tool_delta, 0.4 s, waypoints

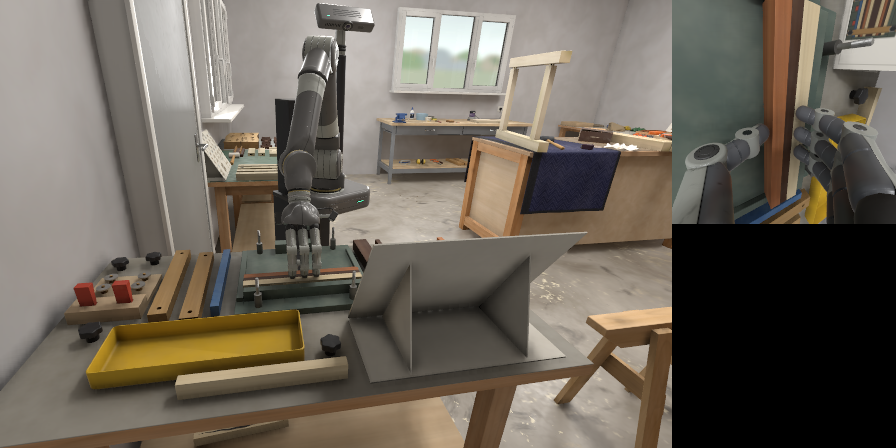R -73 451 797, 9 87 -48, 16 -49 -86, 32, tips 0 -32 175, 30 24 178, 0 24 178, -30 26 177. Base. Camera 1353, 1 37 93, 100 -3 0

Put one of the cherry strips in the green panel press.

R501507489500500500494t500504500i500498500m500498500r500498500
